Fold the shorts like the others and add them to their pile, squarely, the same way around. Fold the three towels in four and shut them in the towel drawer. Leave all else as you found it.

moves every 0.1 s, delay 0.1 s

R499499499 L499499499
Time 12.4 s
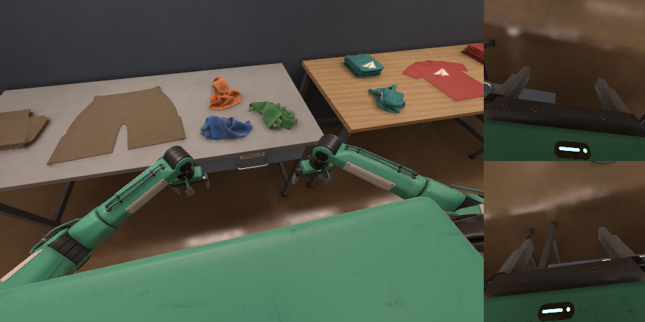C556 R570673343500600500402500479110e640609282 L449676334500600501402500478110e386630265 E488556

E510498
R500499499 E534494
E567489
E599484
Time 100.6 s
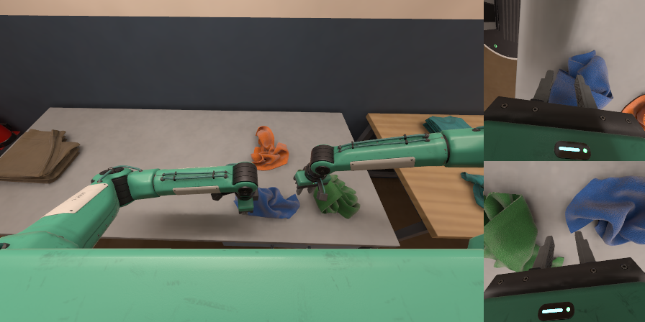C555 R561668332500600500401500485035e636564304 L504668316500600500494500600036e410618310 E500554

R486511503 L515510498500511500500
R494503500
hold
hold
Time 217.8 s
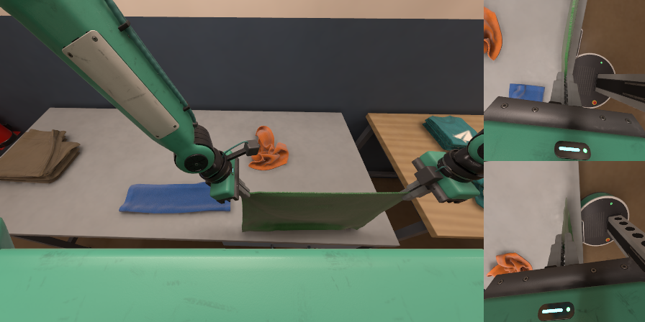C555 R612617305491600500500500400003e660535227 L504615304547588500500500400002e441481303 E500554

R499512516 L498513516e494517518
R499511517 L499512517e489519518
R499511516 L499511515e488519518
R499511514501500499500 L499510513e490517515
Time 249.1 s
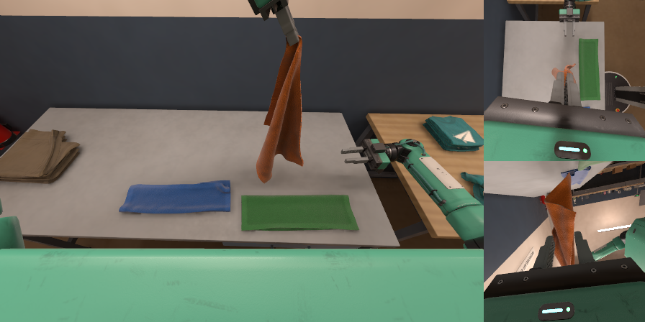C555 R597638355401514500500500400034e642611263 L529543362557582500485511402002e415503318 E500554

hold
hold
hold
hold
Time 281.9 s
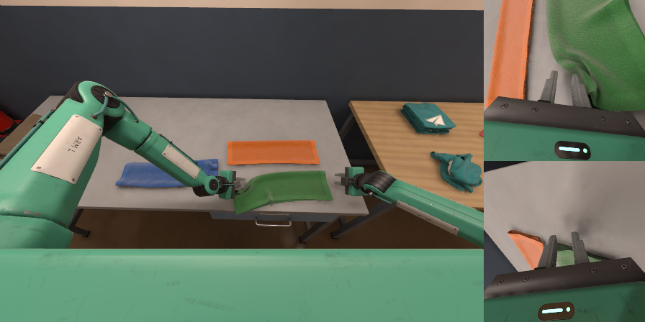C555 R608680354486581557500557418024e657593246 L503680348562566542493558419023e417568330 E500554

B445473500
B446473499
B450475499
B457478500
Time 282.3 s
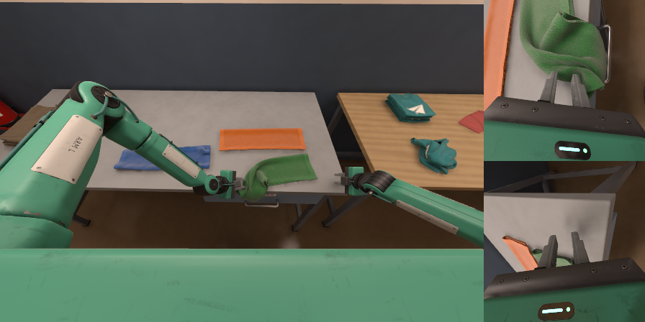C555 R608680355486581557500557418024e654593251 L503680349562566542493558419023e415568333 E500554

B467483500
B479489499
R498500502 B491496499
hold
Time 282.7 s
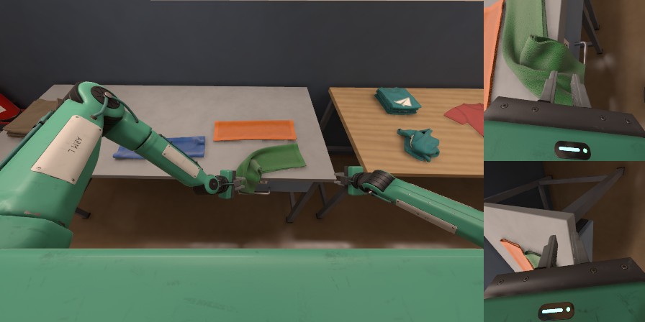C554 R607680356486581557500558418024e654594252 L502680351562566543493558419023e414569335 E500554

hold
hold
hold
R500498497 L500498498
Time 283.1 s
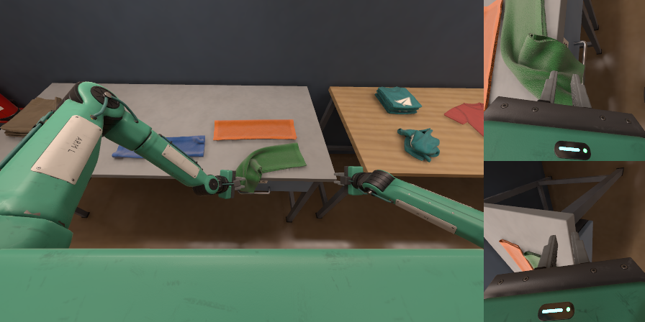C555 R608680355486581557500557418024e655594250 L503680349562566542493558419023e416568333 E500554

hold
hold
hold
R499480500500500500531 L493480490500500500540
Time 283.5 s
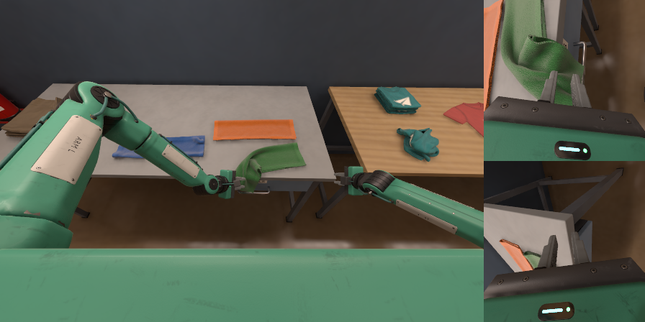C555 R608680355486581557500557418024e654594251 L503680350562566542493558419023e415568333 E500554

R500461499 L486462480500500500540
R500455498 L481456478500500500538e475466495
R498461498e503489499 L478461479e469473491
R498467500e505483500 L475467482501502499500e462479486
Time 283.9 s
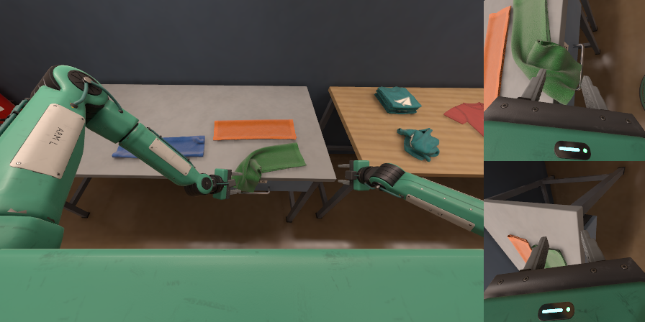C555 R608668355486581557500557418055e657586249 L498668344562567542493558419065e409558332 E500554

R497474500e504483503 L472473484501504499500e454486481
R495476503 L465477484501506499500e443491472
R490479503 L459478484502508499500e435494462
R488480504 L453480484502509498500e429497450
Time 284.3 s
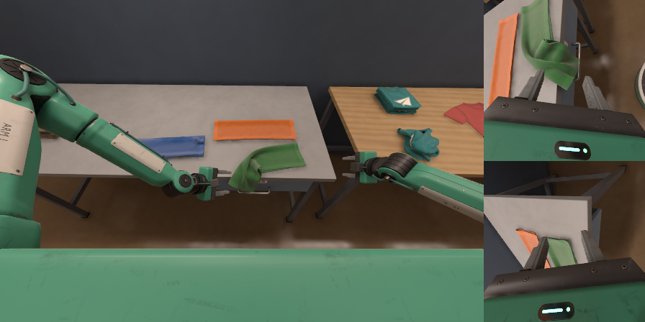C555 R607656356486581557500557418055e659580249 L486656337564565540489559420065e389551323 E500554

R485481505 L450481484502509498500e429498440
R484483507 L448482485502509499500e433500431
R484485508 L448483487502509499500
R483487507 L450486488502509498500
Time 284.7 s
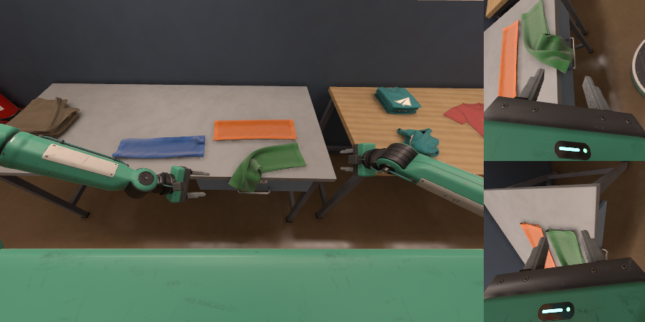C555 R601648359486581557500557418055e658583253 L462647330571563533479563425065e354550291 E500554

R484488507 L454488490502509498500e461517425
R486491506 L459490492501508499500e471522433
R489493505e497508507 L465492494501508500500e482520445
R492495504 L471493496502510503500e491511465
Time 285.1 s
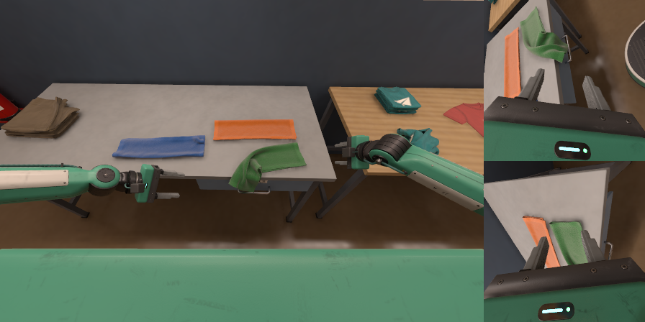C555 R595643362486581557500557418055e657586257 L445642326575561526472565429065e343555267 E500554

R493496504 L476495497503511507500e496503481
R494498503 L479497498503512510500e499501489
R495498503 L480497498503512511500e499500493
R495497502 L480497497503512512500e499498496
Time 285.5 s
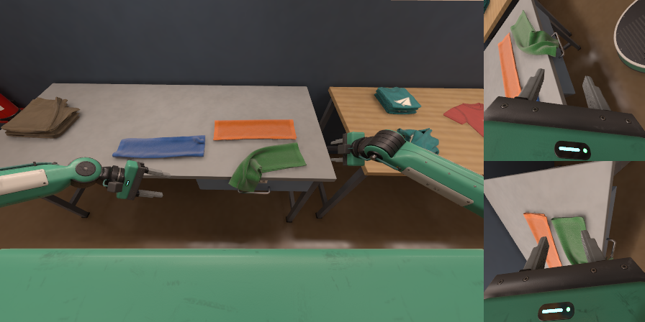C555 R591642364486581557500557418055e655589259 L434640325572567517455564437065e340558255 E500554

R494497502 L479497498504512512500
R494497502 L480498498504512512500
R495497503 L481498498503512512500
R496498503 L483498498503512512500
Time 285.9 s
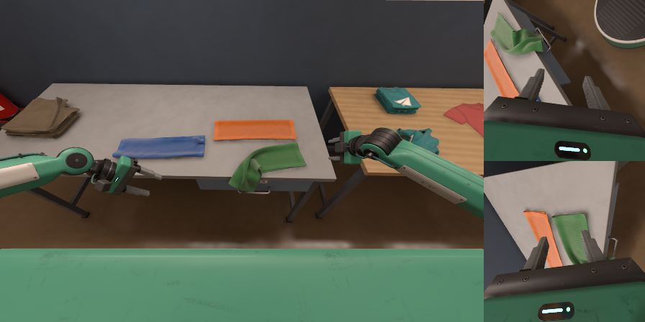C555 R589641366486581557500557418055e654591262 L424640324560580508432556452065e339557252 E500554

R496498502 L484498498503512511500
R496498501 L485498498503512511500
R496498501 L485498498503512512500
R497498501 L487499498503512512500
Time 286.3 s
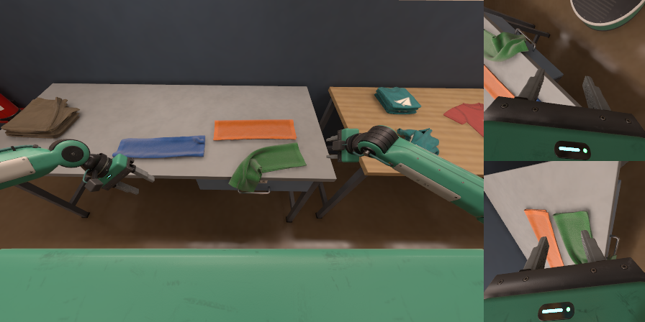C555 R587641367486581557500557418055e653592263 L417639324548588503418546466065e339557253 E500554

R498498501 L488499499504513512500
R498498501 L490499499504513512500
R498499501 L491499499503512512500
L493499499503512512500
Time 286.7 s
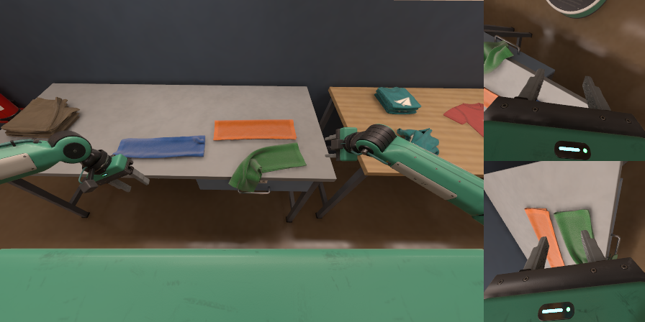C555 R586640368486581557500557418055e652593264 L412639324532595500406532485065e340556255 E500554

R499499500 L495499499503511511500
L498499499502507507500
R500499499 L499499499
hold
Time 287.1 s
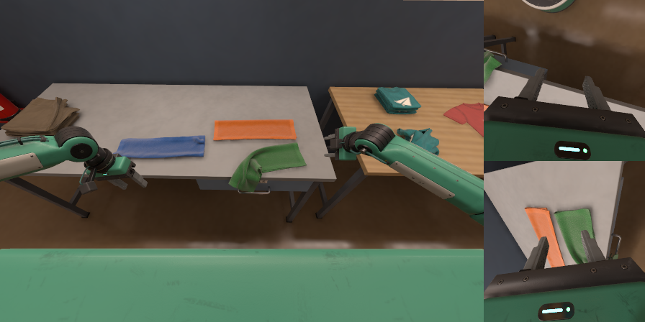C555 R585640368486581557500557418055e652594265 L410639324518598500402518500065e341555258 E500554

hold
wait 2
R501500499 L502500499
R502500499
hold
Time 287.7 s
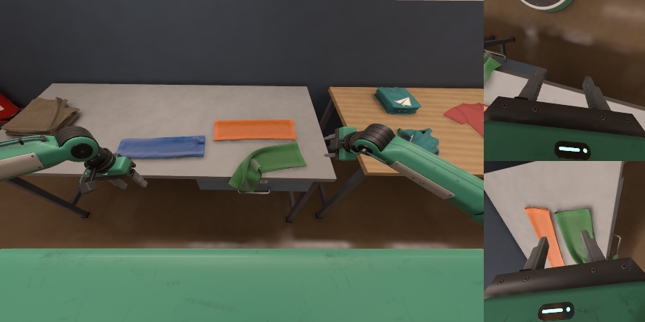C555 R586640368486581557500557418055e652594265 L410639324517598500402517500065e341555259 E500554

hold
hold
R499499499
R497499499500500501500
R494500498500499503500
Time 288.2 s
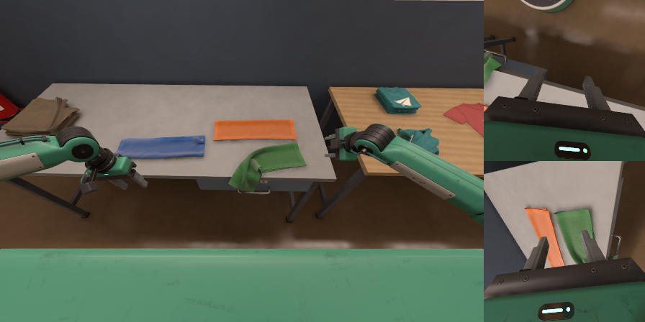C555 R585640368486581557500557418055e652594265 L410639324517598500402517500065e341555259 E500554

R490500498499498505500
R485500498498497506500e498501505
R480500498498496509500e497501506
R476499498498495511500e497503506
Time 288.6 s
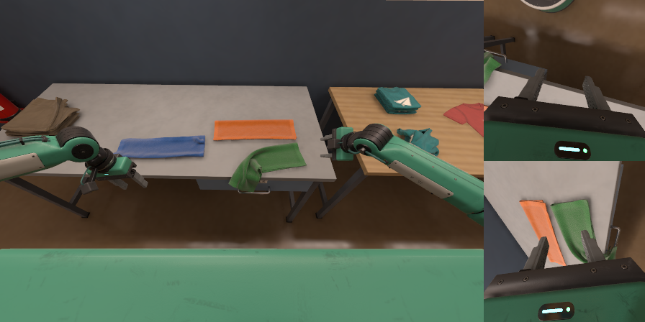C555 R579641368476581554498555417055e651595266 L410639324517598500402517500065e341555259 E500554

R472498498498495513500e496504507
R469495498498495515500e495505507
R466492499498495517500e495505508
R464490499498496519500e494505509
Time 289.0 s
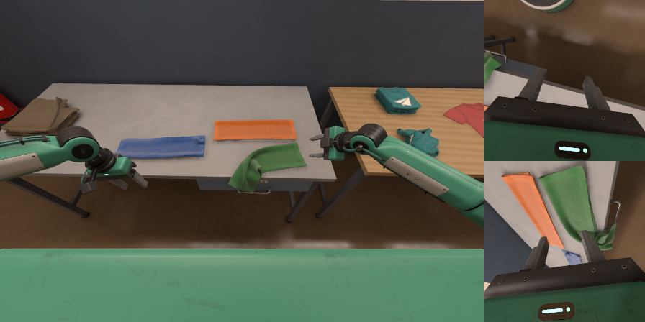C555 R566639367455575549492551414055e650596268 L410639324517598500402517500065e341555259 E500554

R463486500498496520500e494505510
R462482501498497522500e493506511
R463478504498498524500e493506511
R465475506498500524500e492506512
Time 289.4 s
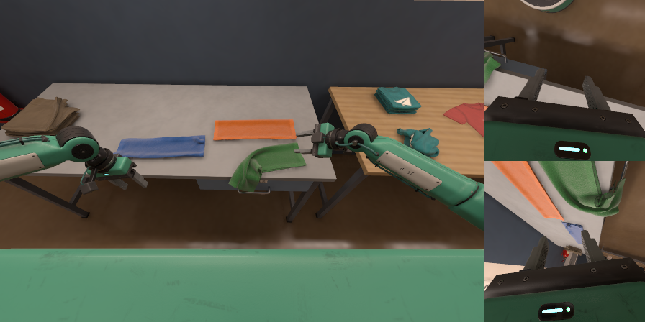C555 R552633368434561545482545413055e648597271 L410639324517598500402517500065e341555259 E500554

R468471510499502525500e491506512
R472469513498504526500e491505513
R477468517497506526500e490506514 L501499499
R482469521496508525500e489506515
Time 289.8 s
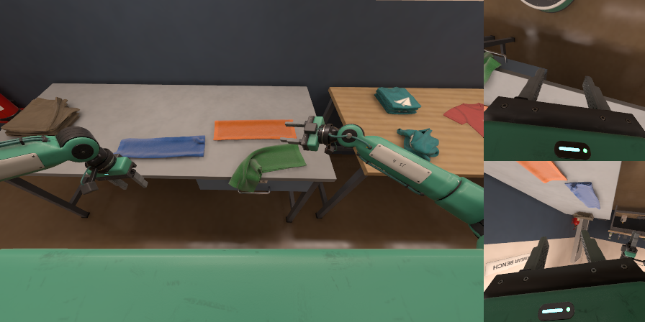C555 R538621373418534546464532412055e644600277 L410639324517598500402517500065e341555259 E500554

R486471524495510525500e489506514
R492474528494513524500e488506515
R497480531492515522500e488506515
R502486533490516520500e487505515
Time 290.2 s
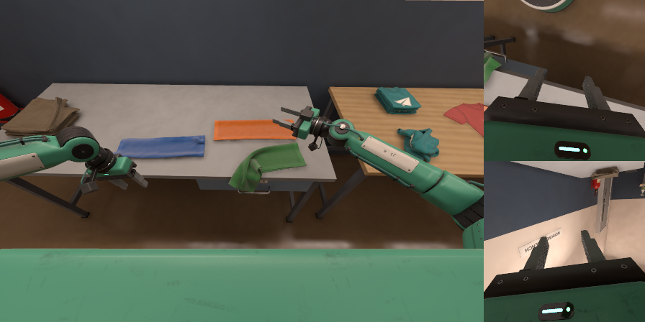C555 R533610385419509558442508419055e640601283 L410639324517598500402517500065e341555259 E500554

R505494533488517518500
R507502533486518516500e487503516
R508511531483518513500e487502517
R508519528481518511500e486501517
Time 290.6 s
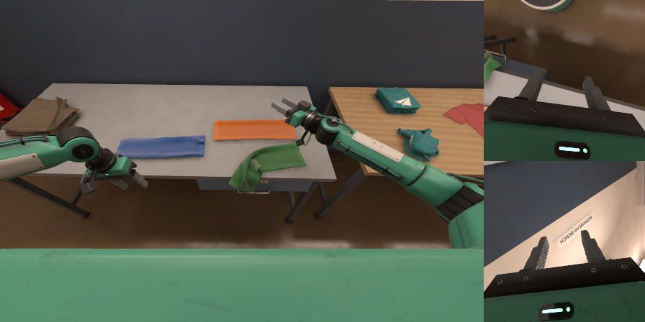C555 R535609400435503576426477437055e635603289 L410639324517598500402517500065e341555259 E500554

R508526523479517508500e486500516
R506531517478515506500e486500516
R504537511476514504500e487499516
R502539506475512502500e487498516
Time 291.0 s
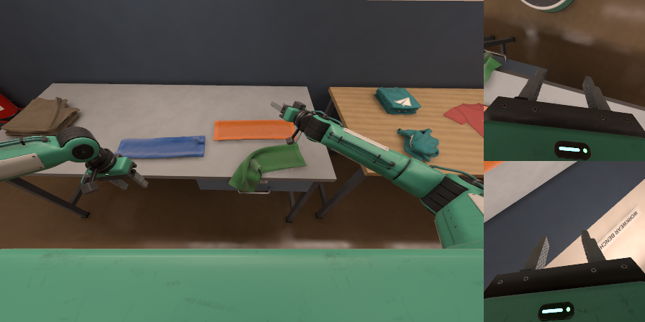C555 R538623410455526586418451472055e628603297 L410639324517598500402517500065e341555259 E500554

R503539501475510499500e487496516
R509539496475509494500e489494515
R519536493475507487500e491492514
R529529491476504482500e494490513
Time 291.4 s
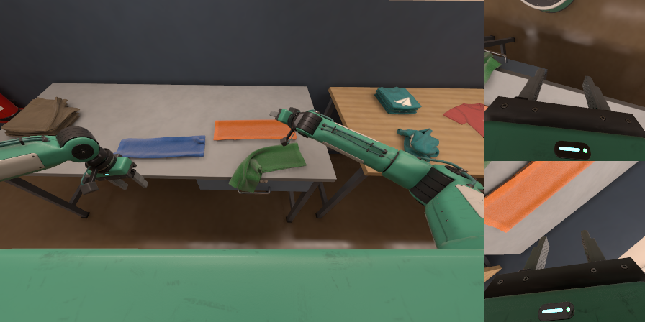C555 R541639410468555577413451499055e625602301 L410639324517598500402517500065e341555259 E500554

R534520488478500480500e496489511
R533514484479496480500e497490509
R530509481479494483500e497489509
R526505479479493486500e497491508
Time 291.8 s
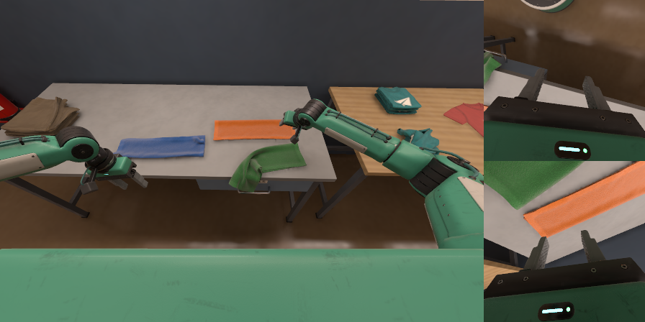C555 R554647405487583554402480508055e624598305 L410639324517598500402517500065e341555258 E500554

R522501478480491488500e496493507
R518498477481490490500e496493507
R515496477482490493500e497492507
R513495479484491495500e497493506
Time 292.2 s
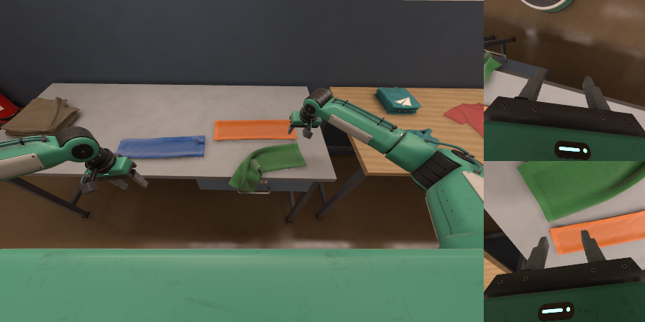C555 R563648395496596527400497498055e623594307 L410639324517598500402517500065e341555258 E500554

R511494481486491496500e497495505
R508493483488492497500
R506493486490493498500
R505494489493495499500
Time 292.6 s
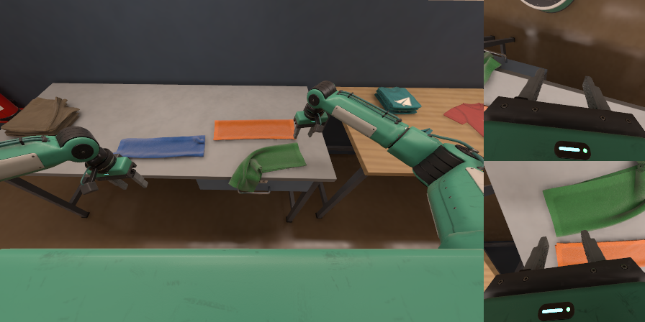C555 R567646388499600507401500486055e623591309 L410639324517598500402517500065e341555258 E500554

R504496492495496499500
R503497495496498500500
R501498497498499500500
hold
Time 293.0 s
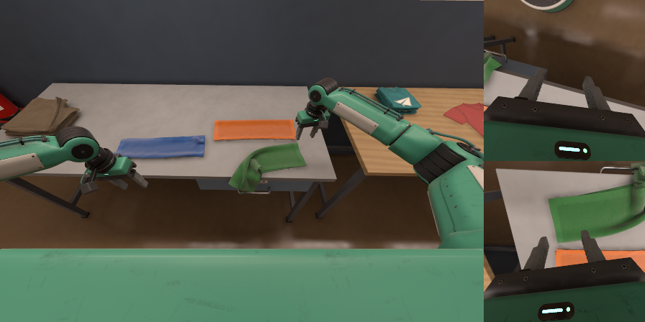C555 R568644385500600500402500481055e623590310 L410639324517598500402517500065e341555258 E500554

hold
R500514504
R499529508
R498537509500501500500
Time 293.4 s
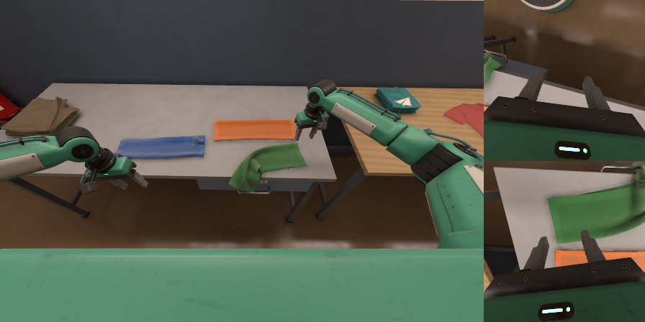C555 R568649386500600500402500480055e622591310 L410639324517598500402517500065e341555259 E500554

R498536508
R498535506
R498535505
R499535505501501500500
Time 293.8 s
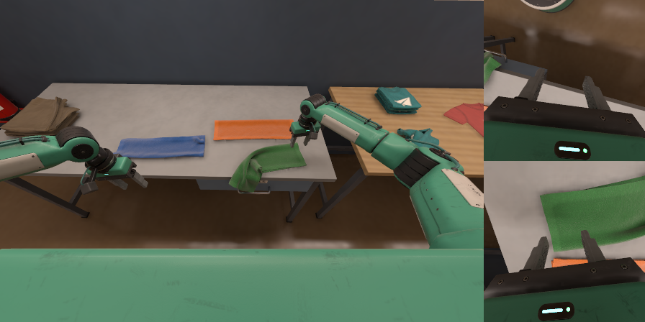C555 R566664390500600499402500481055e616597311 L410639323517598500402517500065e341555258 E500554

R499536504
R499536503
R498533501
R499520500
